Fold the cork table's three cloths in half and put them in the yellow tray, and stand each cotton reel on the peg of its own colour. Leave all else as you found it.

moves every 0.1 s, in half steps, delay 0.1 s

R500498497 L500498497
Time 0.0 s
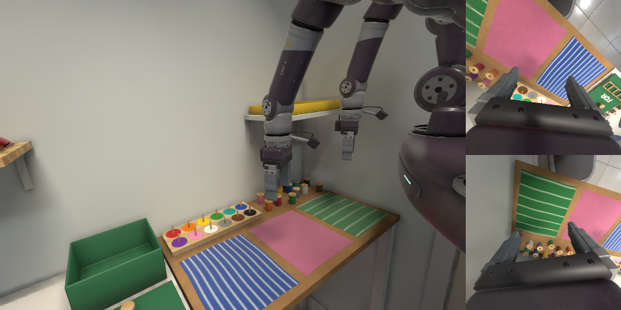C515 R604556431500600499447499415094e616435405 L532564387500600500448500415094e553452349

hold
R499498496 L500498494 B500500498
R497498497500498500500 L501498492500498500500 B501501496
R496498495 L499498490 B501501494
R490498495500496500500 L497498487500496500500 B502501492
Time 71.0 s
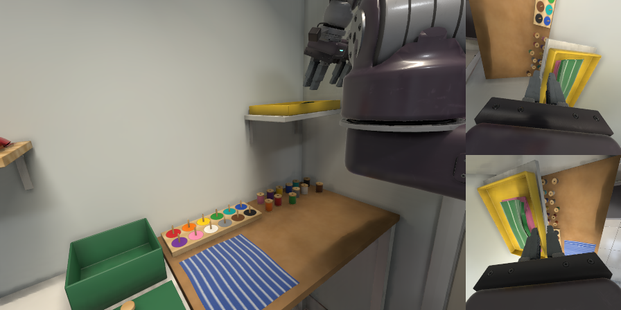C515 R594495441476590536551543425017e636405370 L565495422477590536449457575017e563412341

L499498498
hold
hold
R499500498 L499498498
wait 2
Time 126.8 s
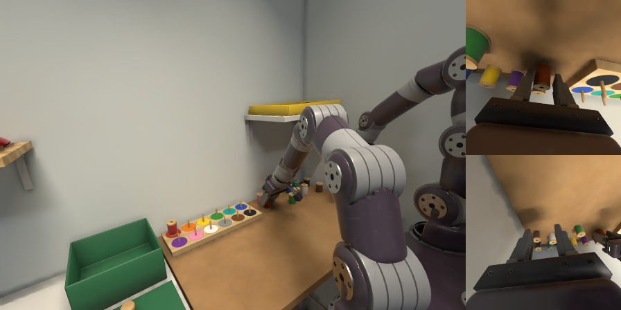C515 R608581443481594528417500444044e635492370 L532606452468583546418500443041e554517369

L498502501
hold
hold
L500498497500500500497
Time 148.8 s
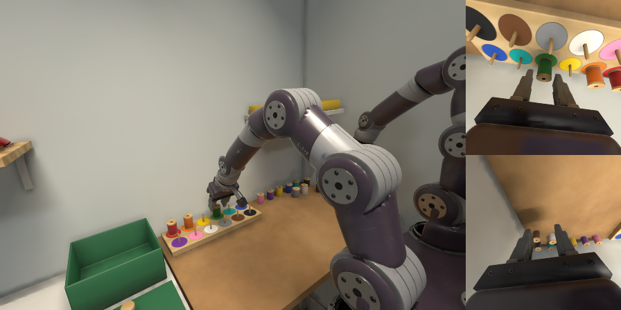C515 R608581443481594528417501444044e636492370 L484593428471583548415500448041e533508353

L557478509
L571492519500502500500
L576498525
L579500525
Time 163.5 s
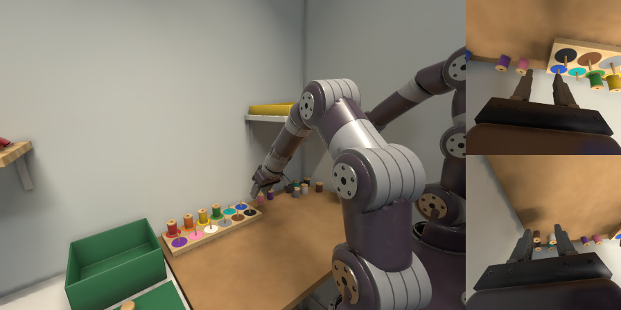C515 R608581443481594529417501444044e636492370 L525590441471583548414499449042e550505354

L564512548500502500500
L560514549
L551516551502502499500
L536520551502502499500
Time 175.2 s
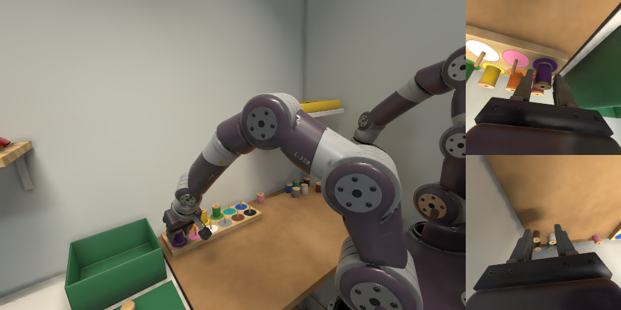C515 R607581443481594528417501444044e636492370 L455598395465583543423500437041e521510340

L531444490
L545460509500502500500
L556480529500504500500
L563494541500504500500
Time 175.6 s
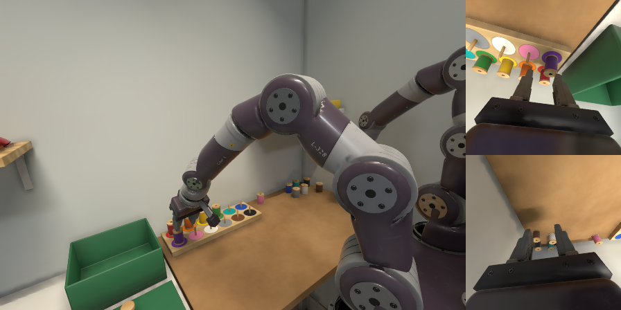C515 R608581443481594529417501444044e636492370 L462589395465583543422500437041e529503337

L567498545500504500500
L569500547500504500500
L570500548502506499500
L568500550502506499500
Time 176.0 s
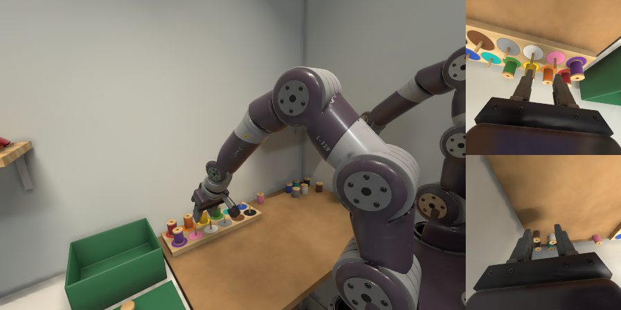C515 R608581443481594529417501444044e636492370 L476589405465583544420499439041e535501339

L568500550500506500500
L570500548
L571500550502504499500
L571500550502506499500
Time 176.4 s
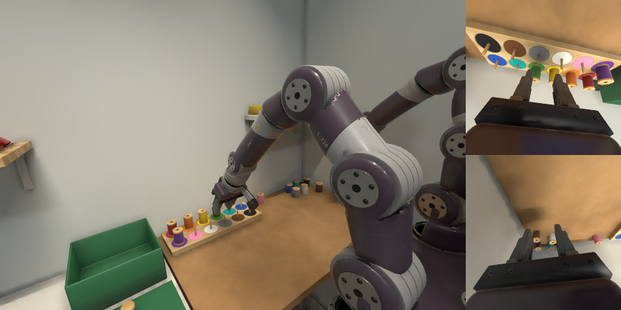C515 R608581443481594529417501444044e636492370 L490590415467583545419499442041e540500343

L570500548502506499500
L570502548500506497500
L570502548
L570502548500504500500
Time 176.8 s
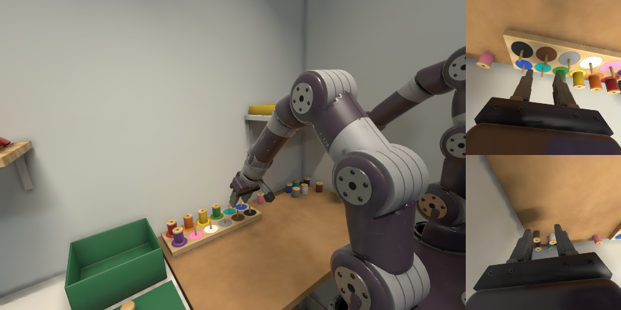C515 R608581443481594529417501444044e636492370 L505590426469583546417500445041e544501347

L569500547500506500500
L566504549502506499500
L560510552502506499500
L551518557
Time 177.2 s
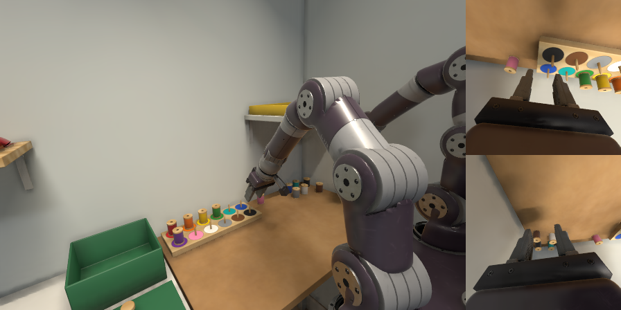C515 R608581443481594529417501444044e636492370 L519591437470583547415499447041e548504352

L543526560502504499500
L535528560502504499500
L530524553500504500500
L522518542500504500500
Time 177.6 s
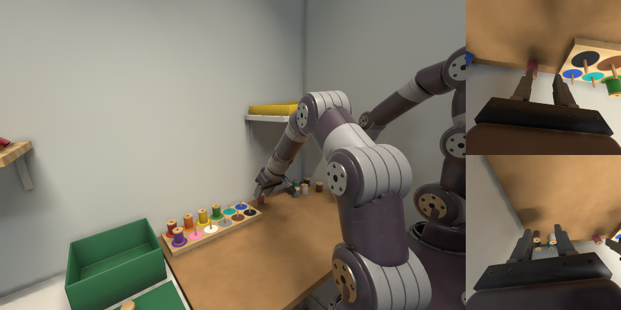C515 R608581443481594529417501444044e636492370 L527596449471583548414499449041e551510362

L516512528
L507506515
hold
hold
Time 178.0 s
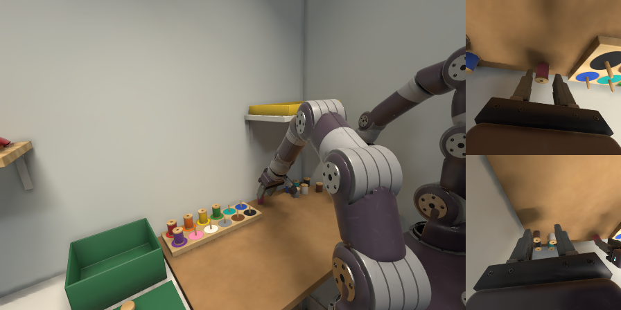C515 R608581443481594528417500444044e636492370 L530599455472583548413499451041e552515368

hold
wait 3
L499498496
hold
hold
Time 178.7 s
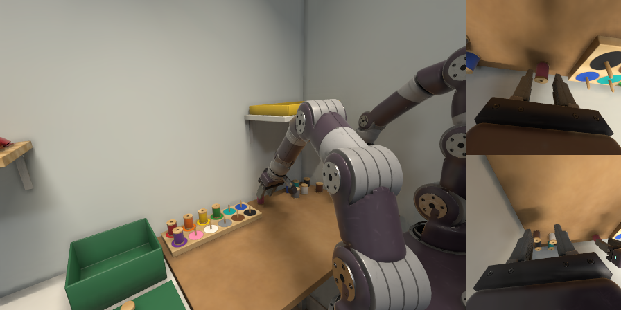C515 R608581443481594528417500444044e636492370 L530599455472583548413499451041e552515368

hold
L497502503
L495506507
L493512511
L492516512
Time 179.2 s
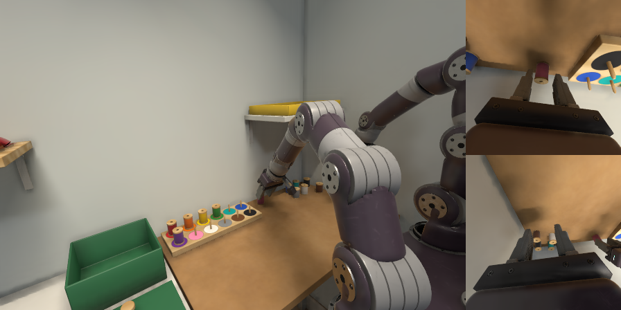C515 R608581443481594528417500444044e636492370 L530600456472583548413499451041e552515369

L490516513
L490516513
L490512513
L492512512
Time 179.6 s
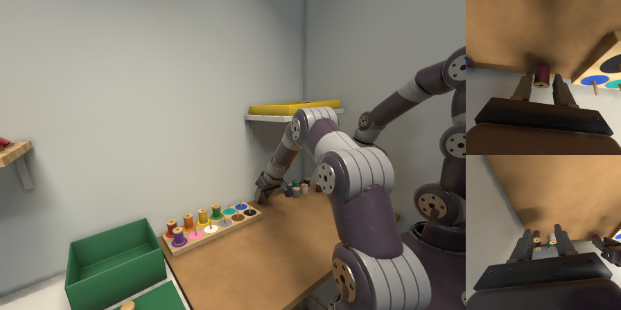C515 R608581443481594528417500444044e636492370 L528604459472583548413499451041e551519373

L495510510
L497508505
hold
L499498498
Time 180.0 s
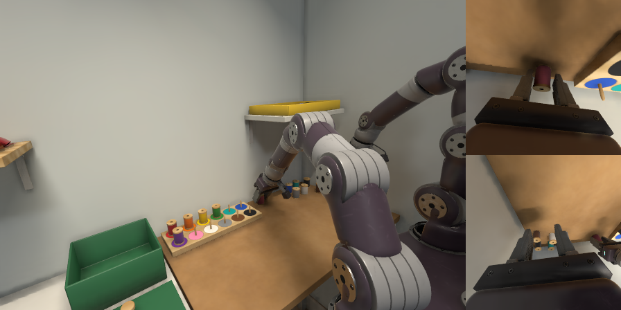C515 R608581443481594528417500444044e636492370 L526606461472583548413499451041e550521375

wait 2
L500498497502500499497
hold
L500498497500500500497
hold
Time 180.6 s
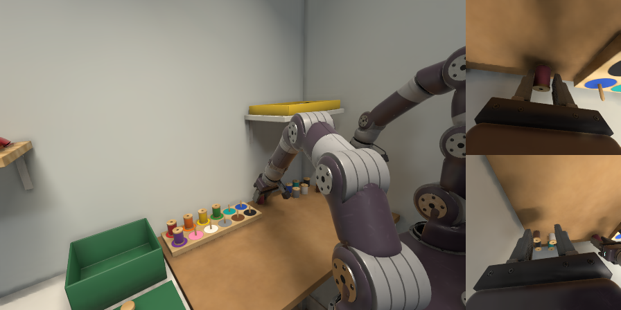C515 R608581443481594528417500444044e636492370 L526606461473583549413500451038e550521375

L500498500500500500497
hold
L500498497501500502497
hold
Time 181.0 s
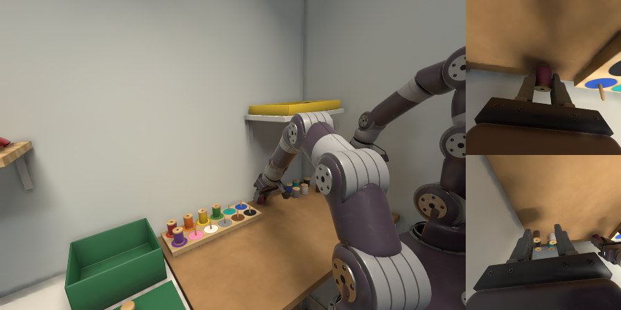C515 R608581443481594528417500444044e636492370 L526606462473583548413500451032e550521375

L500498497500500500497
hold
hold
hold
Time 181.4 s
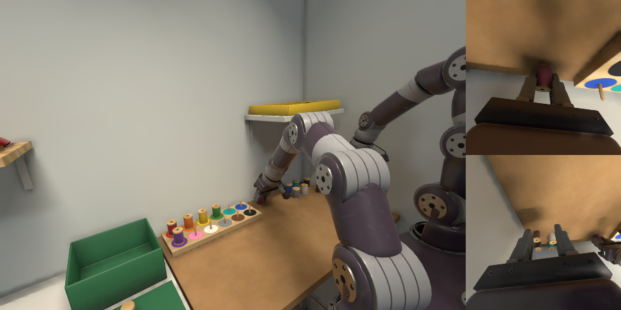C515 R608581443481594528417500444044e636492370 L526606461472583548413500451029e550521375

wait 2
L505482490
L509466479
L516454463
L520452449
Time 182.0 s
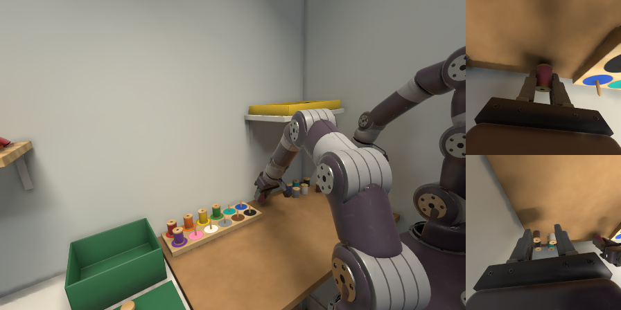C515 R608581443481594528417500444044e636492370 L527603460472583548413500451029e550519373

L510454441
L495460439
L475468437
L461472436
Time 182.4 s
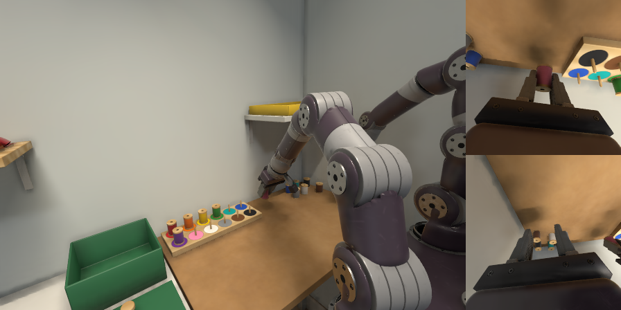C515 R608581443481594528417500444044e635492370 L529594448472583549413500451029e552510362

L451480439
L442488444500498500500
L438494448500496500500
L434496451
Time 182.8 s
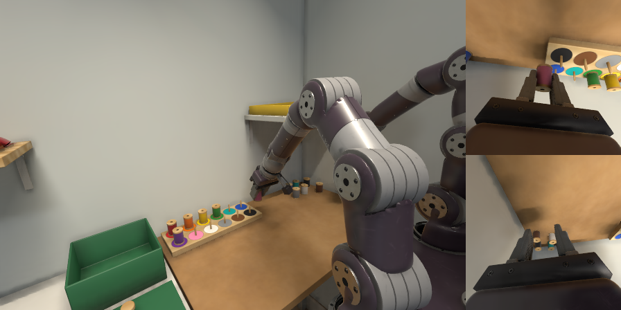C515 R608581443481594528417500444044e636492370 L520590436472583549413500451029e549504351

L433496452498496501500
L432498450498494501500
L433498452500494500500
L433498452500494500500
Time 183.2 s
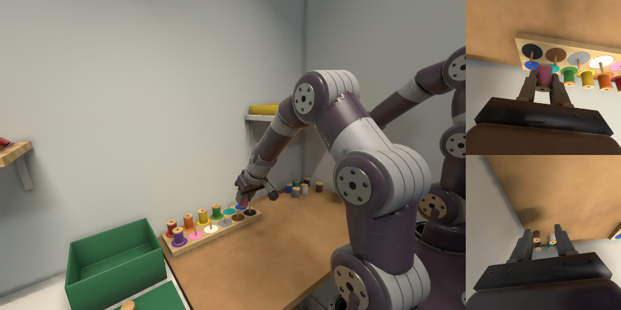C515 R608581443481594528417500444044e636492370 L506589426471583548414500448029e545501346

L431498453
L430496452498496501500
L432498450498494501500
L433498452
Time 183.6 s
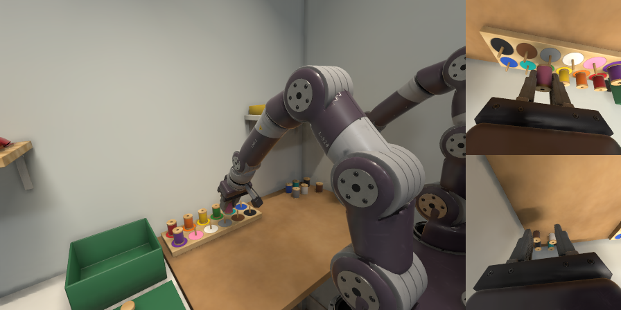C515 R608581443481594528417500444044e636492370 L492589416470583547416500446029e540500343

L431502456498496501500
L428504462
L432508469
L440508475
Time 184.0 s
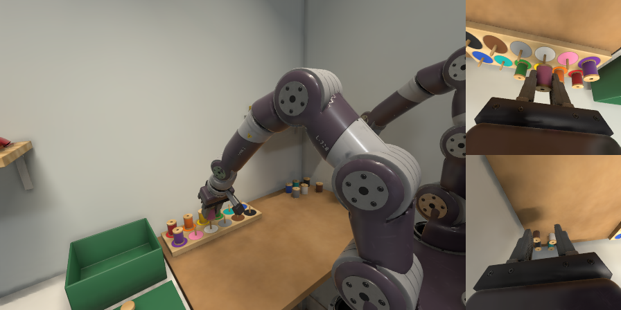C515 R608581443481594528417500444044e636492370 L477590407469583546417500444029e535502340

L453508482
L466504487
L482502491
hold
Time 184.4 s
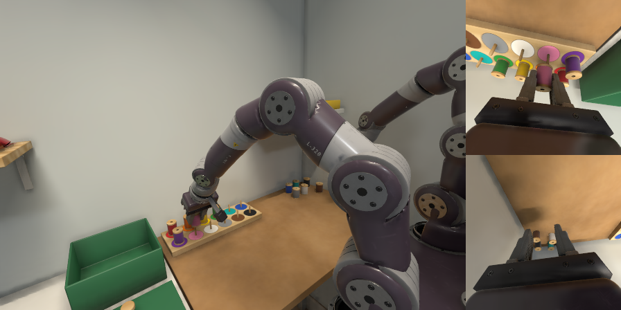C515 R607581443481594529417500444044e636492370 L466591404469583546417500444029e529504341

hold
hold
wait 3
L503498500
hold
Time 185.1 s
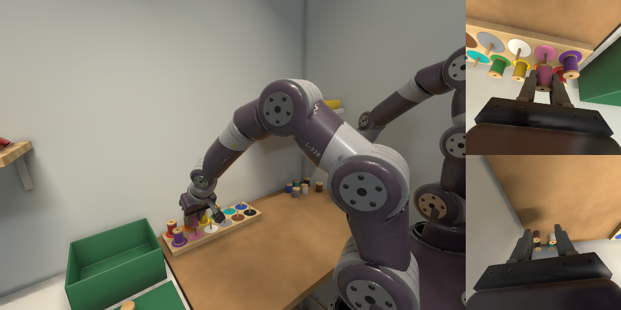C515 R608581443481594529417501444044e636492370 L466592403468583546417499444029e529505341

hold
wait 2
L502500499
L502502499
L500506500
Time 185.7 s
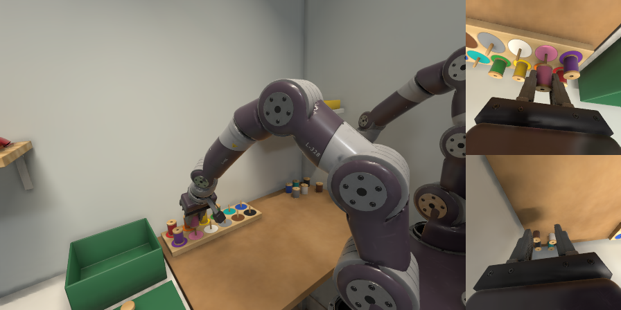C515 R608581443481594529417501444044e636492370 L466592403468583546417499444029e529505341

L500506500
L502508499
L502510499e492500506
Re500500500 L502514499
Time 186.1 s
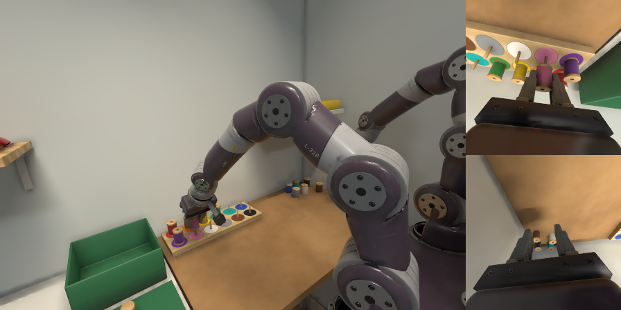C515 R608581443481594529417501444044e636492370 L466594403468583546417499444029e528505341

L500520500
L502520499
L500516497
L502516499
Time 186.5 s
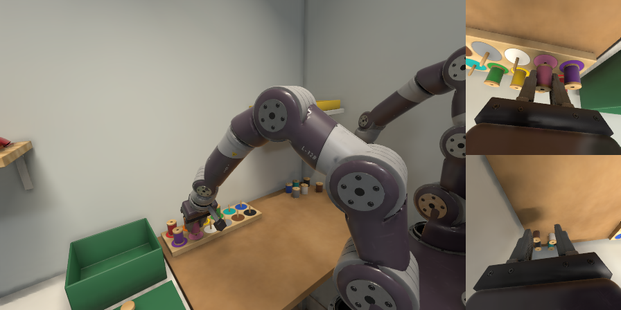C515 R608581443481594529417501444044e636492370 L466598403468583546417499444029e527507342

L500512500
L502508499
hold
hold
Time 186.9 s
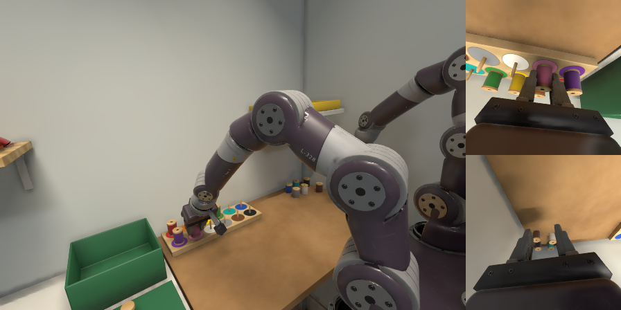C515 R608581443481594529417501444044e636492370 L466601403468583546417499444029e526509343

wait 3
L500500500500500500512
hold
hold
L502498499
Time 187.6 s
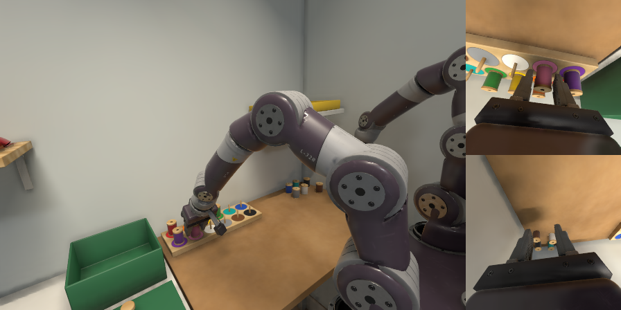C515 R608581443481594529417501444044e636492370 L466601404468583546417499444041e526509343

hold
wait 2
R493502504501500502497 L503486495
R482504507504500505500 L507472489
R472506511507500505500 L511458482
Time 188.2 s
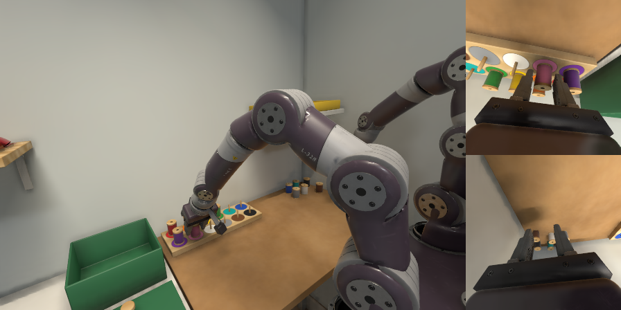C515 R606582444481594529417500444041e635492370 L466599403468583546417499444041e526508343

R465508514510500505500 L513452478
R462510517510500505500 L511454472499498498500
R459514519508500506500 L508460467497496497500
R457518523508500506500 L505468459497494497500
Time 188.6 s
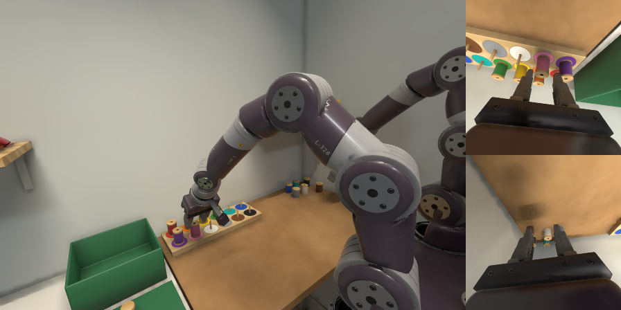C515 R599584447478591534417501444041e634492374 L469590398468583545418500443041e531503338

R454522526508500506500 L501474452497492497500
R454522526508498506500 L500480448496492495500
R454522526507498505500 L499482446495492497500
R454522526507500505500 L499480446495492497500
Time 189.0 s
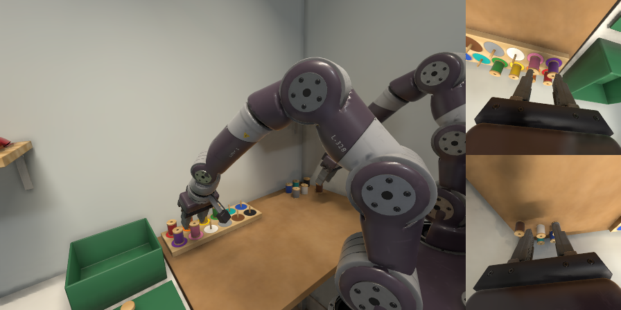C515 R589589453474588539417501444041e629493382 L469585388468585542421500439041e536499332

R454524526508500506500 L499480446495492497500
R454524526508500506500 L499480446495492497500
R454522526507500505500 L500482445495490497500
R457520523507500505500 L498482449497492497500
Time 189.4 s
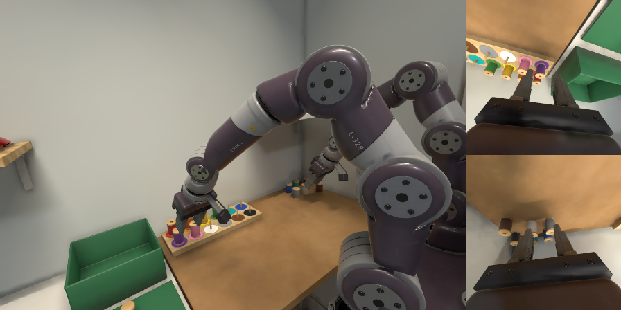C515 R579594459472586543417501444041e623496391 L468581377467587537425500434041e540497327

R460518521507500505500 L499484456497492497500
R469514516505500503500 L501488465496494498500
R478510511 L501492473496496498500
R488504505503500503500 L500494484
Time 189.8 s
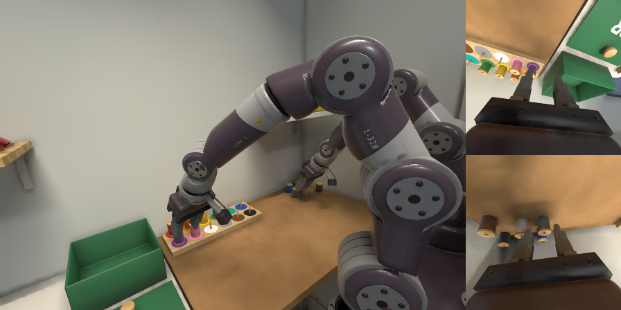C515 R572598463470584545417501444041e617500397 L468578368467588534428500431041e544496324

R497500500
hold
hold
hold
hold
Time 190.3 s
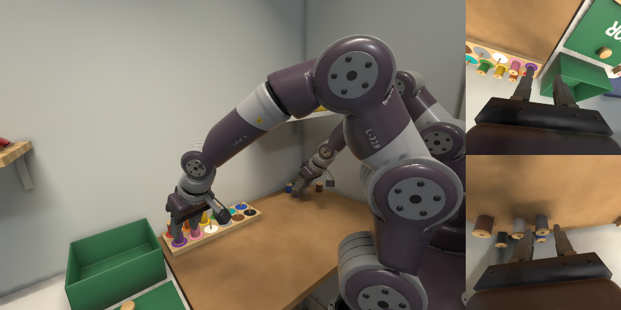C515 R571598464469583546417500444041e616500398 L468578367467588533428500430041e544495324

hold
R504498499
hold
R503498500
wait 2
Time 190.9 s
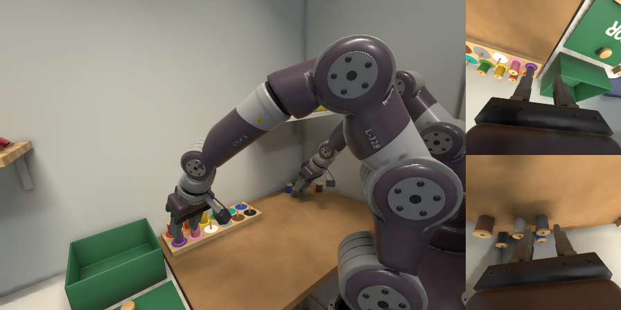C515 R571598464469583546417500444041e616500398 L468578367467588533428500430041e544495324

R500504503
R498508507
R496514511
R495518512
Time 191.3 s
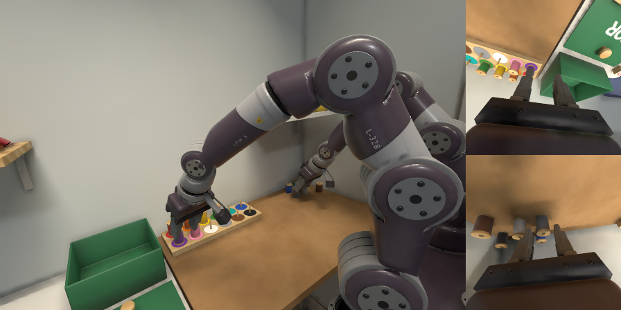C515 R571599464469583546417500444041e616501399 L468578367467588533428500430041e544495324

R493520514
R493520514
R495518512e492520512 Le500498500
R496516511e493518511
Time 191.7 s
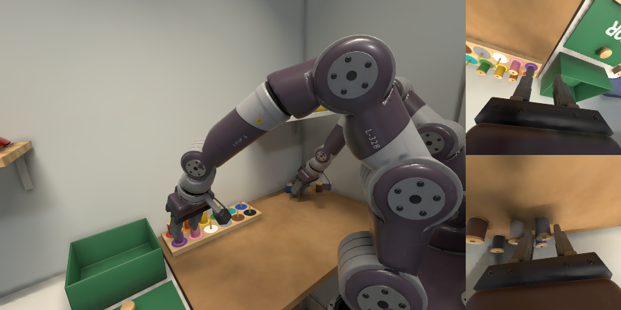C515 R569604468469583546417500444041e613504403 L468578367467588533428500430041e544495324

R496512508e495516507 Le500498500
R497508505
hold
hold
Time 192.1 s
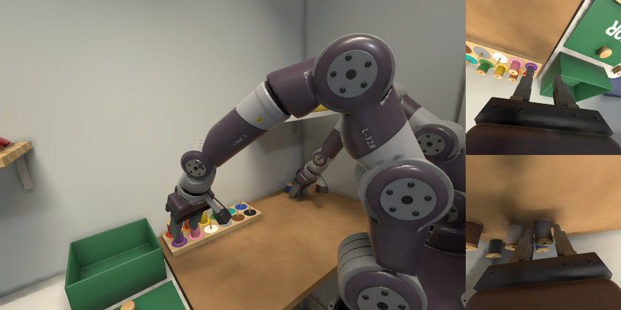C515 R568607470469583546417500444041e612507405 L468578367467588533428500430041e544495324

hold
R503498500500500500497
hold
R502498499500500500497
hold
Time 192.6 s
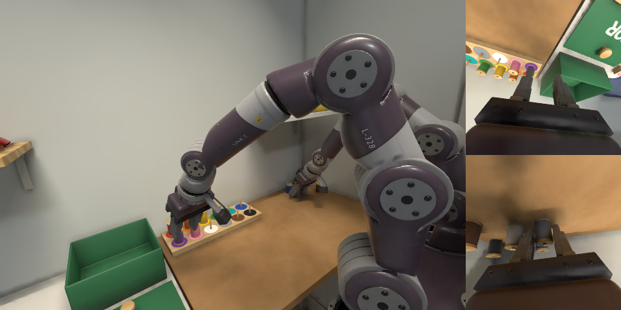C515 R568607470469583546417500444038e612507405 L468578367467588533428500430041e544495324

R502498499500500500497
hold
R502498499500500500497
hold
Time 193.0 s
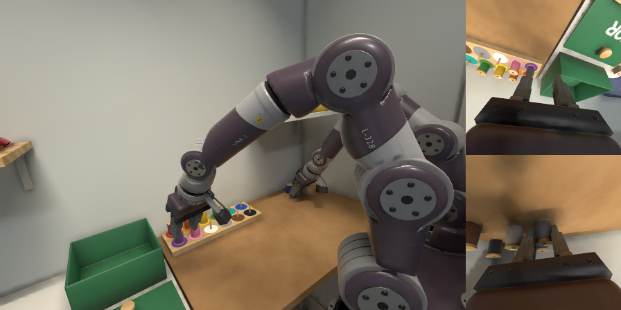C515 R568607470469583546417500444032e612507405 L468578367467588533428500430041e544495324

R502498499501500502497
hold
R502498499500500500500
hold
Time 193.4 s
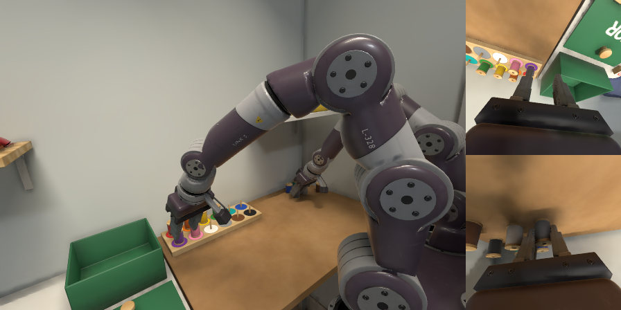C515 R568607470469583546417500444030e612507405 L468578367467588533428500430041e544495324

hold
hold
R504482492
R506464482500498500500
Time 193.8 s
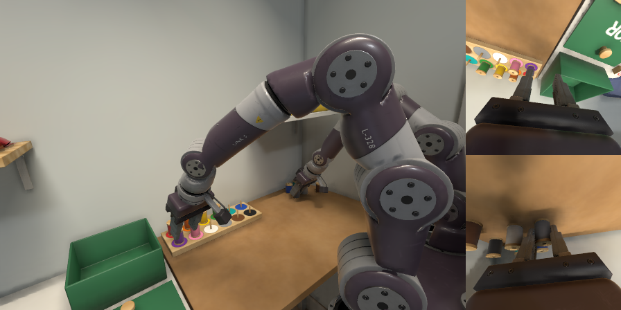C515 R568607470469583546417500444030e612507405 L468578367467588533428500430041e544495324

R504448468
R499442459500496500500
R487446454500494500500
R473458452500492500500
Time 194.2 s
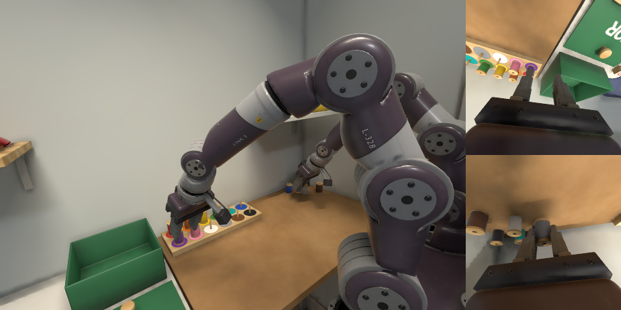C515 R568596463468583546418500442030e616502397 L468578367467588533428500430041e544495324

R454474452500492500500
R440488454500492500500
R433494455499492498500
R430494455498492501500
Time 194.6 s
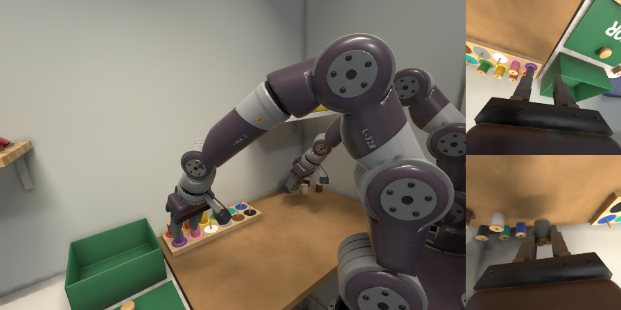C515 R558592454466583544422501438030e616500390 L468578367467588533428500430041e544495324

R429496453498492501500
R431496453498492501500
R431496453498492501500
R431496453498492501500
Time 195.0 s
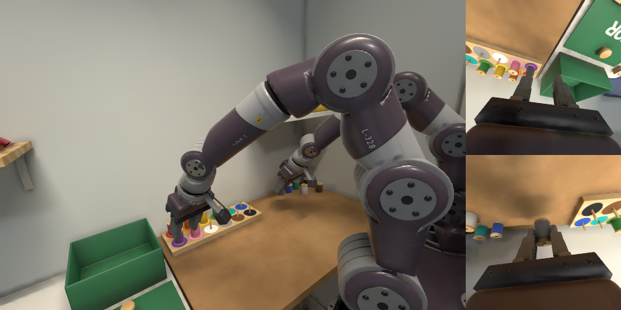C515 R543591444464583542425501434030e611502388 L468578367467588533428500430041e544495324

R431496456500492500500
R432496458501492502500
R431498456500492503500
R430498457498494501500
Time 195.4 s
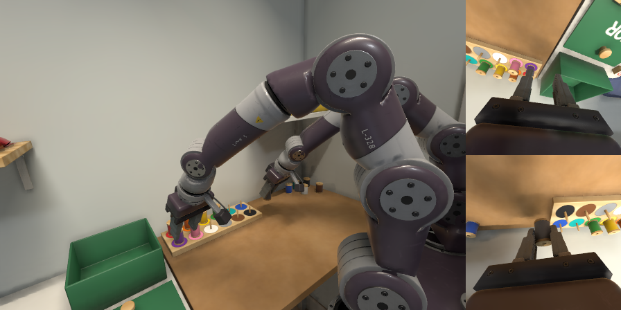C515 R529590435462583541428501430030e604504386 L468578367467588533428500430041e544495324

R431498459498494501500
R432498460498494501500
R432498460501494502500
R432498460501492502500
